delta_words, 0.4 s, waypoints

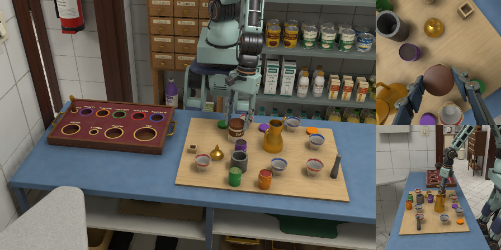R 173 813 1163, -11 98 -18, -85 0 52, 56. Base. Camera 904, 0 58 82, 100 0 0

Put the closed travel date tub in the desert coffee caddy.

R left 153 up 49 away 11 cw 4 close 11 B500500500
